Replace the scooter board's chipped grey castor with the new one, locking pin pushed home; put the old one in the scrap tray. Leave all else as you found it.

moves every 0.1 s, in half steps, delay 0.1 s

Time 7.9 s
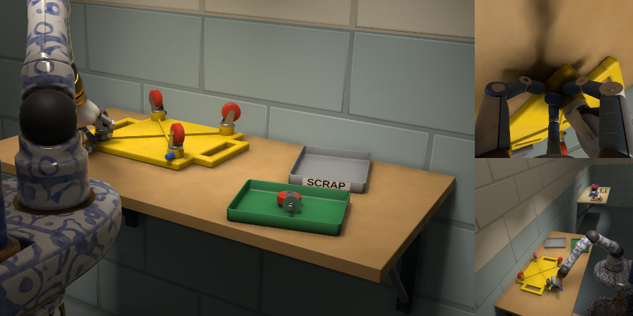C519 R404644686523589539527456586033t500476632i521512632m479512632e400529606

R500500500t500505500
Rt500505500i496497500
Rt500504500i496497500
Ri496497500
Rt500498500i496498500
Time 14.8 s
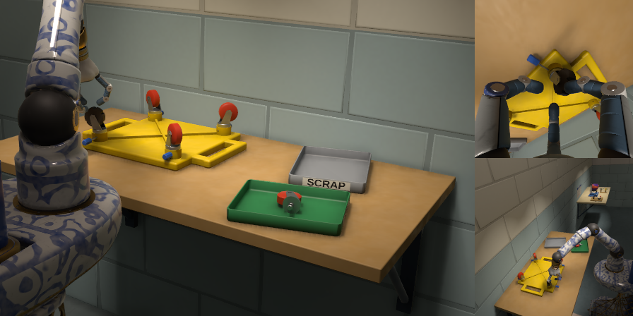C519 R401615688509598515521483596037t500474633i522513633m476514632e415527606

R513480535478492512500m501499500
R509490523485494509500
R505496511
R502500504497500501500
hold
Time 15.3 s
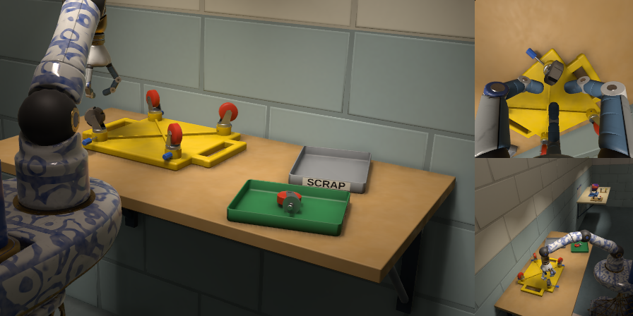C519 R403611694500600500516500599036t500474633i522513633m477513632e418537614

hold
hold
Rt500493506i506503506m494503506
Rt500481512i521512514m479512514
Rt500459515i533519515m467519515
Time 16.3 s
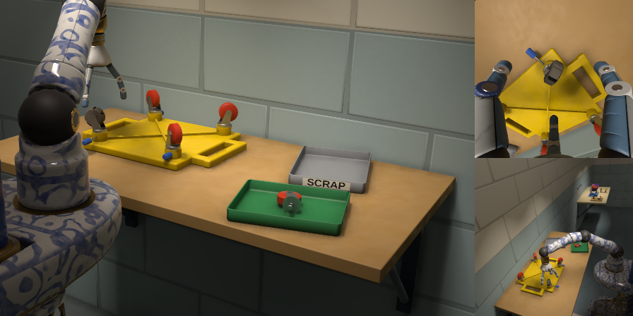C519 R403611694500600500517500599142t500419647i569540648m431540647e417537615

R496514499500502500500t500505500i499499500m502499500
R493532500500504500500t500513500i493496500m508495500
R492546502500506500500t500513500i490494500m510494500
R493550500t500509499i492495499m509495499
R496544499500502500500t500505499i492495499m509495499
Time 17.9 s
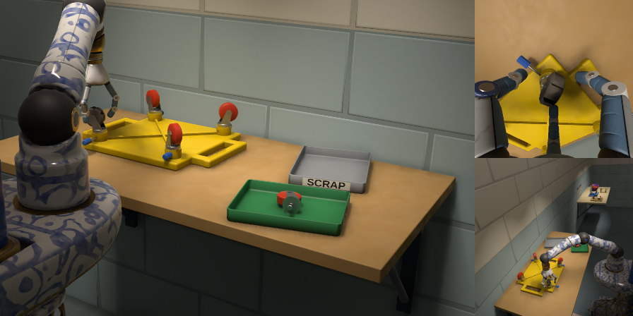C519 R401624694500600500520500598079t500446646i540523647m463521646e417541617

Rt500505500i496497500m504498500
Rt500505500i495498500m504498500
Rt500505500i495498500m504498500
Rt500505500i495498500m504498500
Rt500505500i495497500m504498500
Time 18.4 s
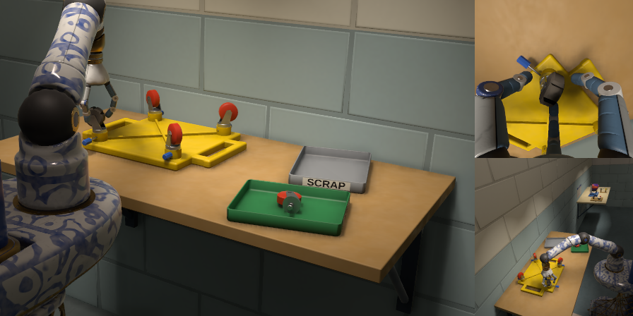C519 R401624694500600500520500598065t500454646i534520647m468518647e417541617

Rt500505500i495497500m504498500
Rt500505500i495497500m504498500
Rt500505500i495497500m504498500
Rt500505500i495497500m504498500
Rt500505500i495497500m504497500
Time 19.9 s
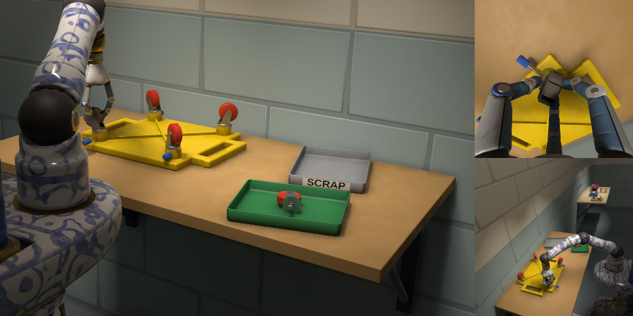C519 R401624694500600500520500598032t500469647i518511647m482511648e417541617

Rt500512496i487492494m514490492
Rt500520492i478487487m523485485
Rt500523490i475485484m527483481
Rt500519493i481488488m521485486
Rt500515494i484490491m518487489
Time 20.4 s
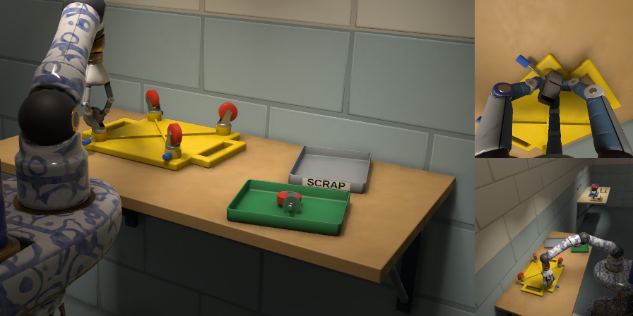C519 R401625694500600500520500598027t500472646i515509646m485510647e417541617

hold
hold
R498496499500494500500t500516494
R498492499500484500500
R497490498500476500500
R497488498500470500500
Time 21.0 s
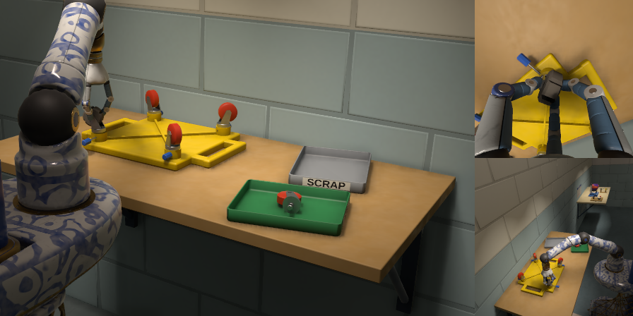C519 R400624694500600500510500600027t500471646i515509646m485510647e417541617

R497490498500468500500
R497492498500468500500
R498492496500466500500
R498492496500468500500
R499488497500472500500t500517494i483489490m518486488
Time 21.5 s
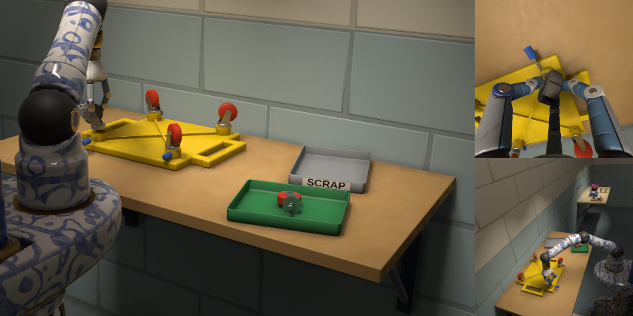C519 R400622693500600500482500598027t500471646i515509646m485510647e418540616

R499486497500476500500t500519492i481487487m521484485
R501490498502486501500t500521491i479486485m523483483
Rt500522490i478485484m524483482
R500500500500500500500i478485485
Rm524483483
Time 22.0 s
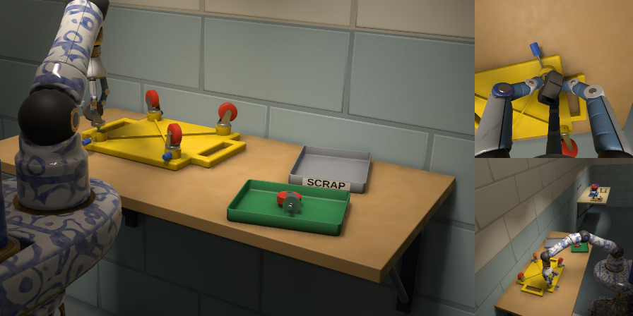C519 R400620693500600500469500595026t500472646i514509645m485510646e419539616

R498496499
R500480500
R500462500
R507438497500498500500
R519426493498496496500
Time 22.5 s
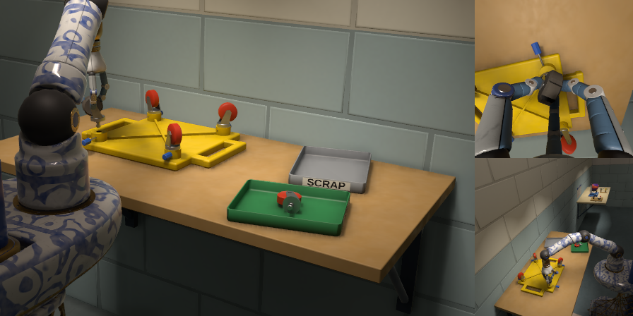C519 R400614693500600500469500595026t500472646i514509645m485510646e418538615

R557446487494490491500
R593476480488484485500e532498495
R613496474487480484500e539498495
R617502472485478483500
R616504469486478481500
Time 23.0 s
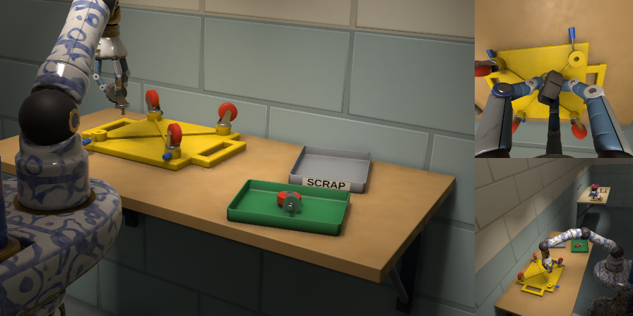C519 R424605687512599492455513589026t500472646i514509645m485510646e426535612

R617506472486478481500
R617508472486478481500
R617508472486478481500i479484485m523482483
R615508471486478481500
R615508471487478480500
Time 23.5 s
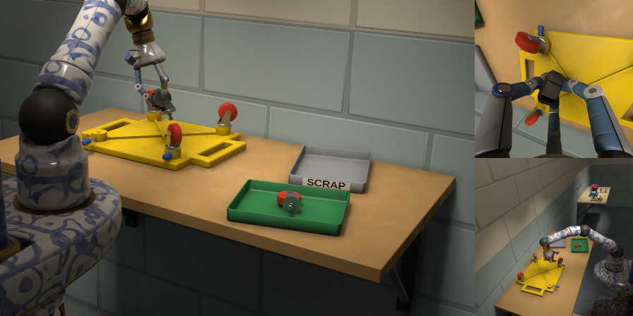C519 R452607680529595485443530577026t500471646i515509645m485510646e432534610

R617508472487478480500
R616508473486478481500
R616512473486478481500
R615512471487480480500
R615512471487478480500e533506490
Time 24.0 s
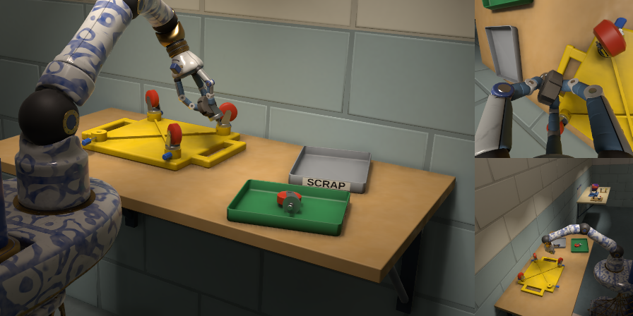C519 R484610673548586481436549559026t500471646i515509645m485509646e440535608

R614514472486478481500e535508490
R616516473486478481500
R614516472489478481500
R615516471489478481500
R615516471487478480500
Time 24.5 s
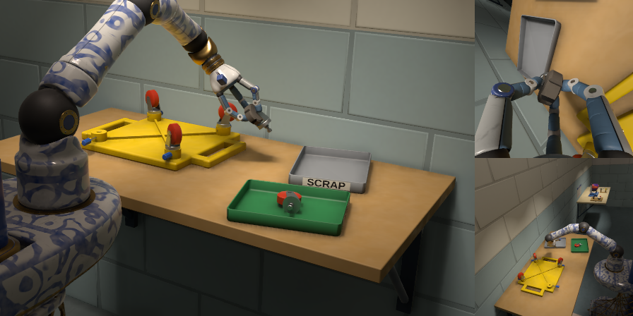C519 R519614664566573483436567537026t500471646i515509645m485510646e450538605

R614518472486478481500
R614518472488478482500
R614520472489478481500
R614520472489478481500
R612524471488478482500i480484485m523481483
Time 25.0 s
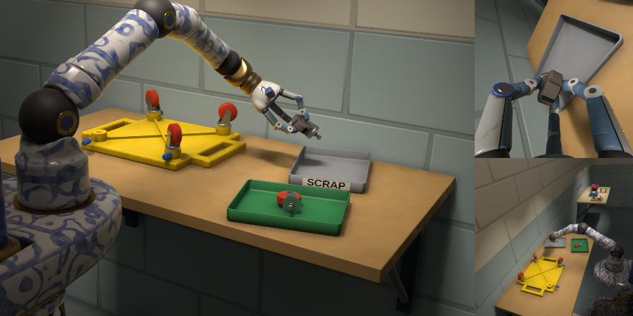C519 R547618658579560488442579517026t500471646i515509645m485510646e457543604

R606530474489480483500e542544491
R588542479493484486500
R565552485497490491500
R539548495499494494500
R520536499
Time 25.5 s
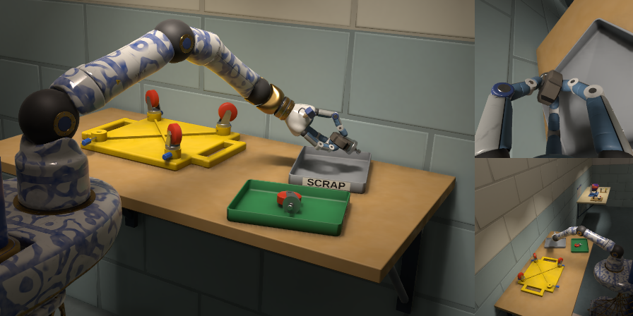C519 R571628652586551494449586503026t500471646i515508645m485509646e468556603

R506518502
hold
hold
Ri481484486
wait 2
R501512503
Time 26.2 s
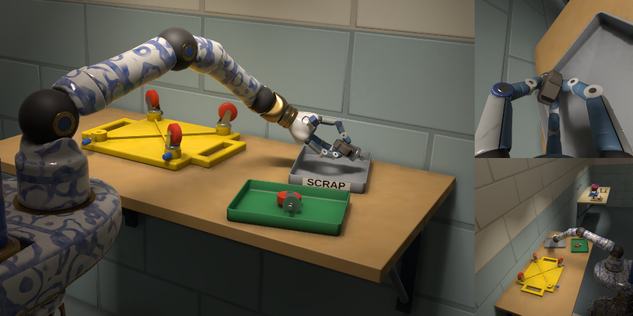C519 R572632653586550495450586503026t500471646i515508645m485509646e469560604

R499526504
R499532504
R499528502
R499522502
R499516502
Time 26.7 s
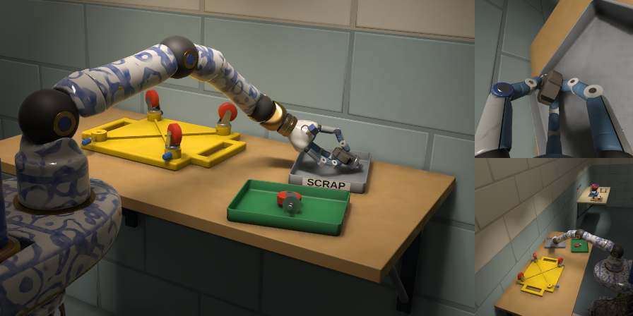C519 R572639653586550495450586503026t500471646i515508645m485509646e470565606

R500508500
Rt500523490m522481484
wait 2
Rt500512496i490491494m512490493
Rt500501500i499500500m501500500
Rt500499500i501500500m499500500
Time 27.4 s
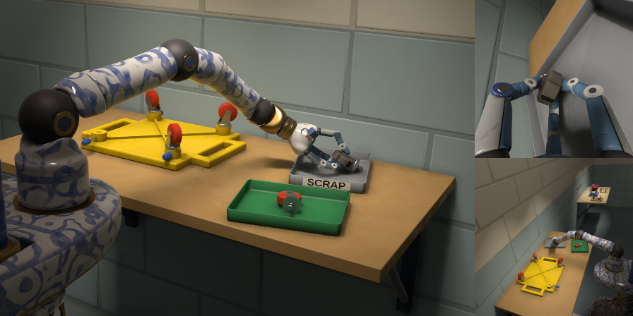C519 R572640654587550496450587503027t500470646i515508645m484509647e470567606

Rt500499500i501501500m499501500
Rt500499499i502500499m499500499
Rt500498499i502501499m498501499
Rt500491500i513507500m488506499
Rt500486500i522512500m479512499
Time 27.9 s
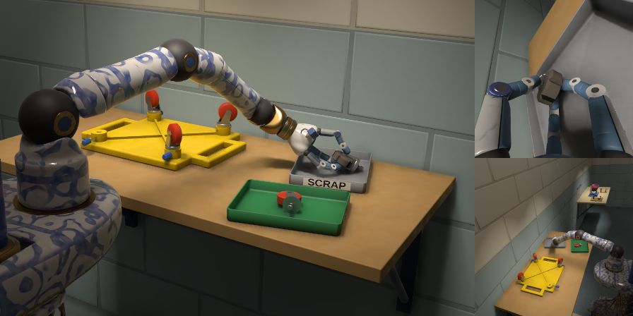C519 R572640654586550496450587503038t500465646i519512645m480512646e470567606

Rt500489500i523513500m483509500
Rt500496500i519510499m491505500
Rt500501500i507504500
Rt500504501i499499501
Ri495497501
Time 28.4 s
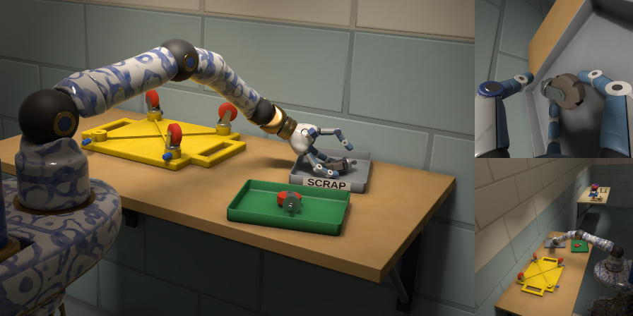C519 R572640654586550496450587503074t500456646i543525645m464520646e470567606

Ri494496501
Ri494496501
hold
Ri496497500
Ri497498500
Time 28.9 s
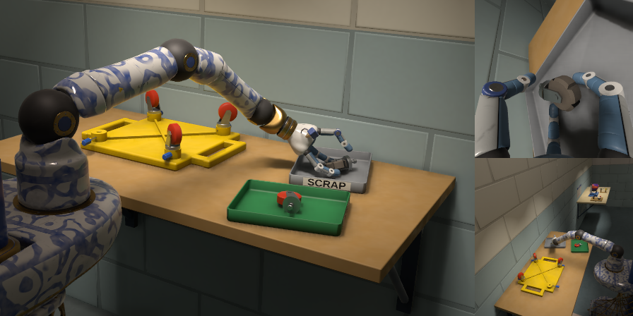C519 R572640653586550496450587503066t500459647i536521647m464520646e470567606

hold
hold
hold
R487488501t500498499i501501499m498501500
R474474502i502501499
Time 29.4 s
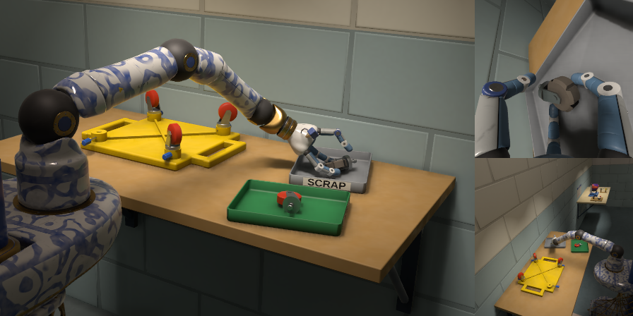C519 R572640653586550495450587503065t500459647i534520647m464520646e470567606

R467454502t500498500i503501499
R469438499502502501500i502501500m499501501
R473428487512514503500
R473430472526526508500
R473450461536538511500
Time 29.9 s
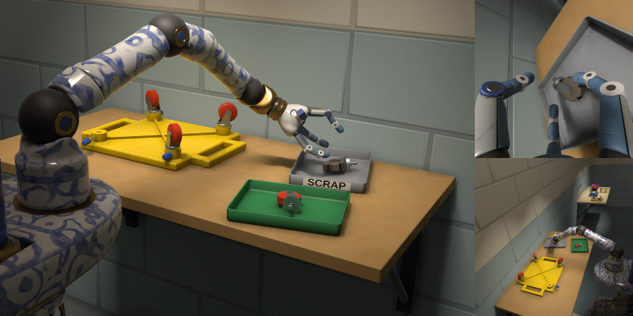C519 R564625652585552494449585512071t500457647i537521646m462522647e465553605

R475470450543548514500e503456466
R478484447545552515500e509464465
R478488447543552514500
R476490449544554513500
R475492447543556511500
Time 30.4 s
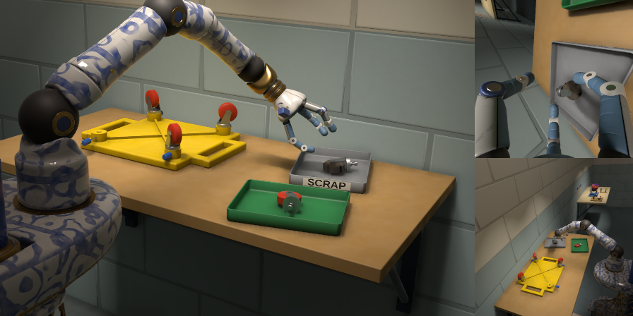C519 R556619637571567481460561568071t500457647i537521646m462522647e464539595

R478496447542556513500
R478498447539558514500
R478500447539560514500
R478504450536560514500
R479506448534560513500
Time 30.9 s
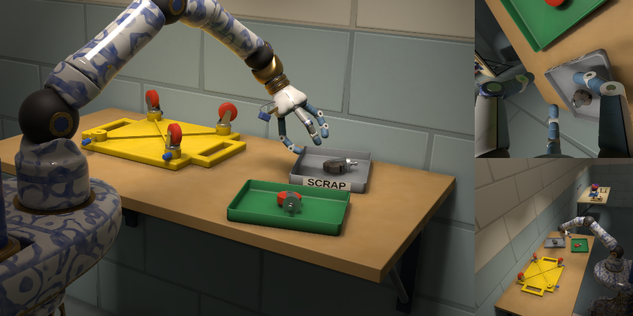C519 R550619624554581476496531595071t500457647i537521646m462522647e465533589

R479508448532560514500
R479510448531562515500
R479514448529562514500
R480514451526562515500
R480516451525562517500
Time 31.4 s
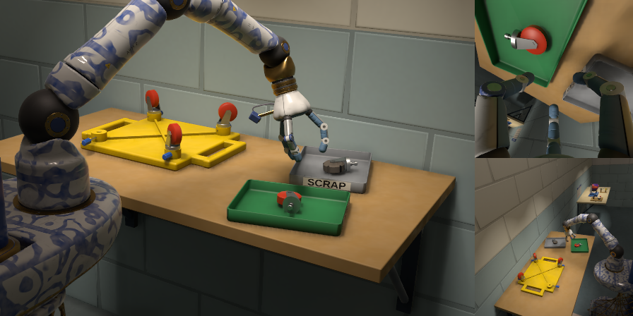C519 R544622610529593477547507588071t500457647i537521646m462522647e467529580

R480520451524564518500
R481520452522562517500
R484520456518556517500
R486518462514548514500
R489514473511536512500
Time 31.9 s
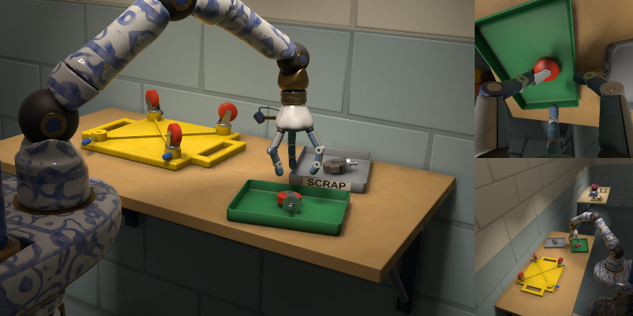C519 R538627598505599487587502550071t500457647i537521646m462522647e471529572

R492508483507522507500
R497504491502510504500
hold
R500500500500500500500
hold
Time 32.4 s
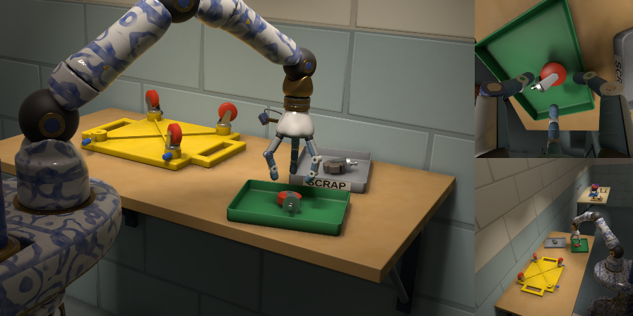C519 R537629595498600491593505537071t500457647i537521646m462522647e473529569

R498502499502500501500
R497514498506500499500e504500483
R495528497511500498500e505498477
R493542496511500498500
R495552497511500498500
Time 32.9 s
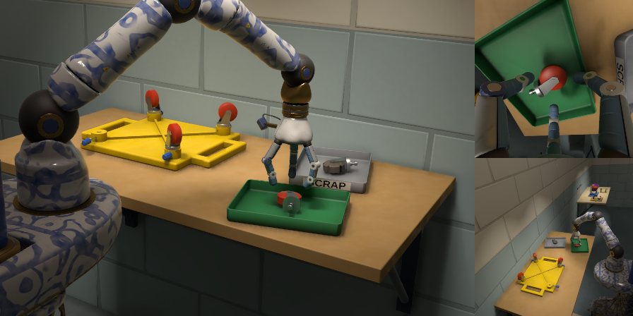C519 R536633595499600496593502537071t500457647i537521646m462522647e474529566

R497546498
R498532499
R499516502
hold
hold
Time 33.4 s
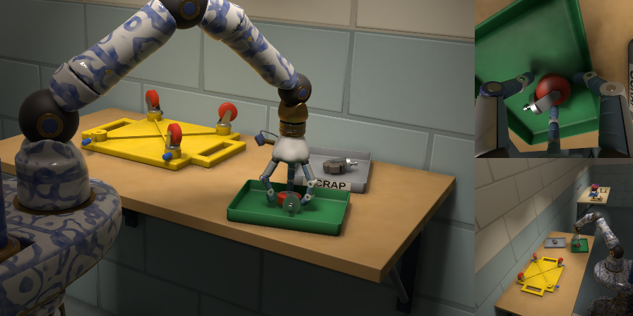C519 R535642595500600500593500537071t500457647i537521646m462522647e476532565

hold
Rt500505500i496498500m505497500
hold
Rt500505500i496498500
Rt500505500i496498500m505497500
Rt500505500i496498500m505497500
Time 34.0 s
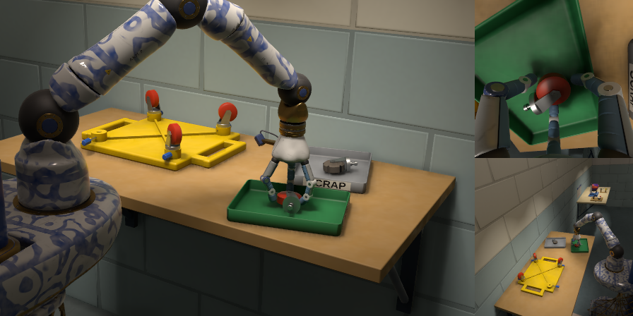C519 R535642595500600500593500537061t500462647i533519647m467519647e476532565

Rt500506500i496497500m505497500
R500500500t500501500i496497500m500500499
Ri496497500
Rt500512496i488493496m515491495
Rt500523492i476486489m528483488
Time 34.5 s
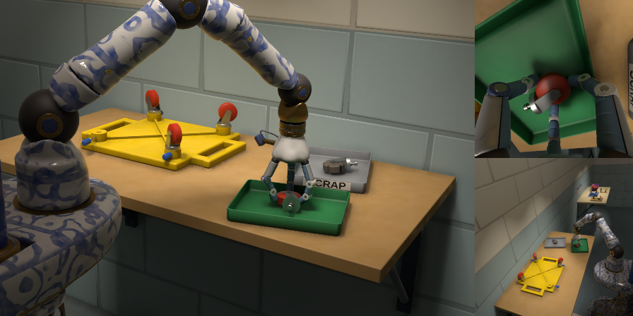C519 R535642595500600500593500537054t500465647i529517647m469518646e476532565

Rt500531487i467481481m537479480
Rm535479480
Rt500529487
Rm534478480
Ri466482481
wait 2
R500478500
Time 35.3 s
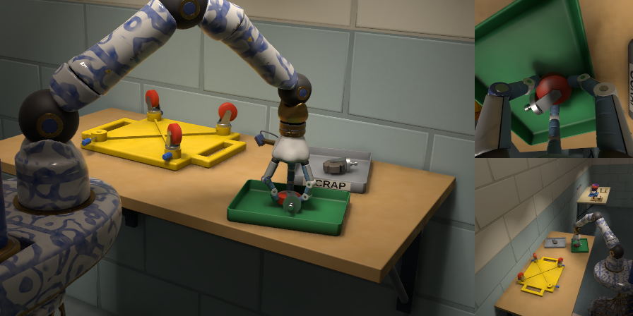C519 R535642595500600500593500537050t500468646i528516646m471518646e476532565

R500454500
R497428501500496500500
R491414506496490499500t500528488m534477481
R473426518488470500500
R456446531481448500500
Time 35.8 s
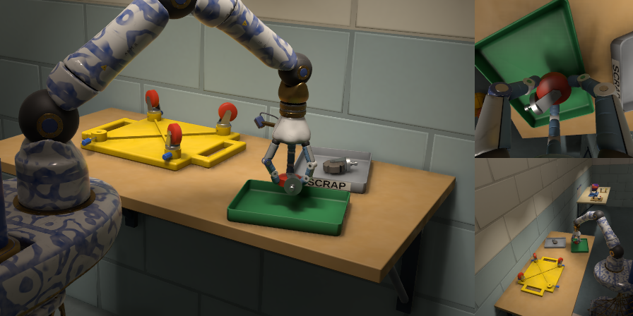C519 R534629595500600499592500540050t500468646i528516646m471518646e471526564

R446464539478438497500
R445474540476436496500
R445478540475436498500
R445480540474436500500
R445480536474438500500
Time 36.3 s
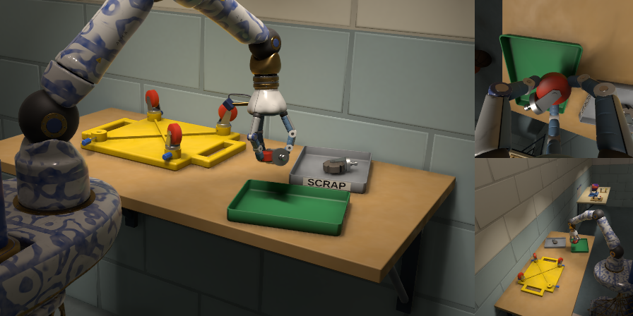C519 R521619604508598482558510581050t500468646i528516646m471518646e461519570

R444480537474438500500
R444482537474438500500
R446482539474438500500
R447484537474440500500e474492514
R445484536471438500500
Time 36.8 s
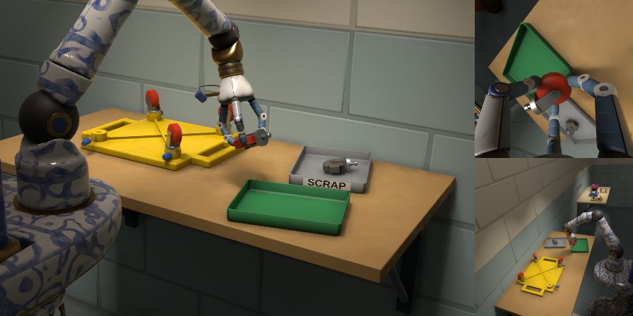C519 R507614614524592468505532595050t500468646i528517646m471518646e451516576

R445484536469438499500
R443486536469440496500i467483481m534476480
R443486536469440496500
R445486536469442496500
R446488534468442498500
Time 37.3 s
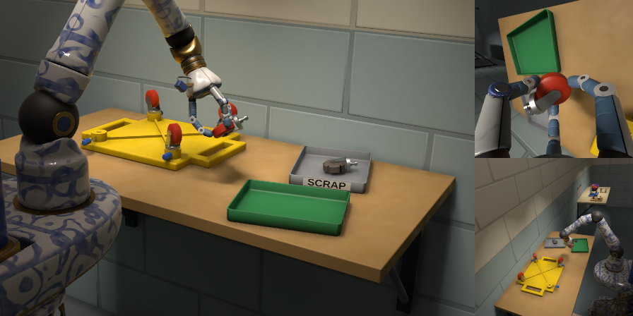C519 R493610623546581464456556570050t500468646i527517646m470517646e443514581

R445490533466442497500
R444490535466442494500
R444490535465444491500
R445490533465444491500
R445492533463444490500i469482482m535478480
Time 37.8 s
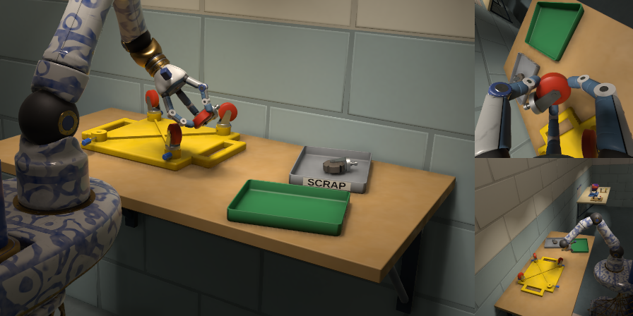C519 R479606632568568471435573518050t500468646i527517645m470517646e436514586

R444494535463446487500e481508521
R444494535463446487500
R444494535461446486500
R442494534462448482500
R442496534463450480500
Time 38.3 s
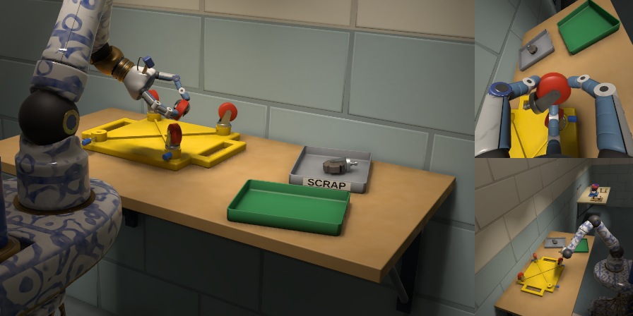C519 R465604642585552490449576459050t500468646i527517645m470517646e429516591

R444496535461450479500
R442496534459450478500
R441498535460450476500
R439498539463452473500
R439500539462454470500
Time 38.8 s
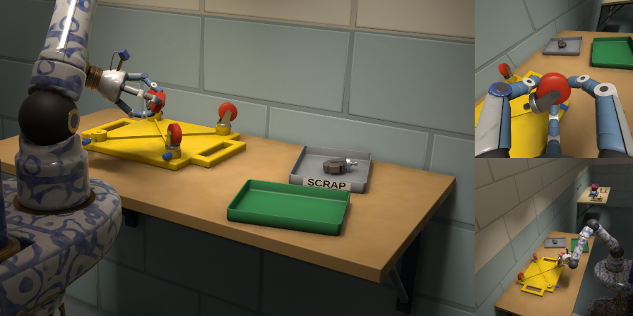C519 R448603653592533519498556417050t500468646i527517645m470517646e420521599

R437500537463454469500e474520526
R436500539464454467500e475520524
R435502541464456464500
R434504543466458461500i469481482m536479480
R433506544468458457500
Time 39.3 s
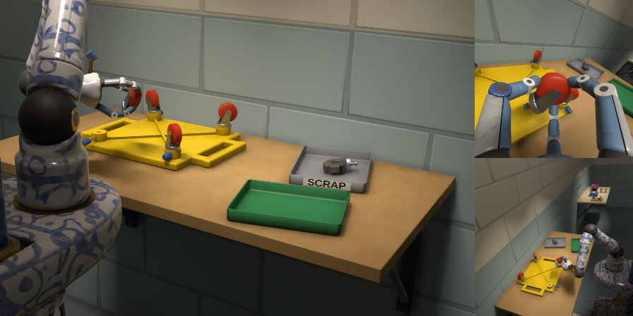C519 R432602664587518546542522412050t500468646i527517645m470517646e413525604

R430506545469458456500
R428506548472460455500
R424508550474462452500e465532520
R423512552476464449500e464536522
R429518554478466450500e465536520
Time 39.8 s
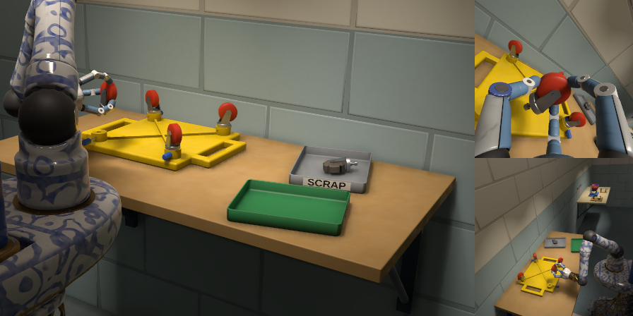C519 R411604678568502573571475434050t500468646i527517645m470517646e403532610

R447536551483472460500
R472552546490480475500
R494550534496490488500
R506536520498496496500
R507518507
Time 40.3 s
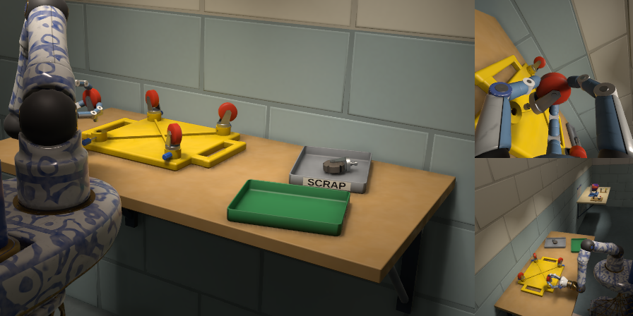C519 R399614691551493586570445454050t500468646i527517645m470517646e395544617

hold
hold
hold
hold
hold
R503510499498500499500
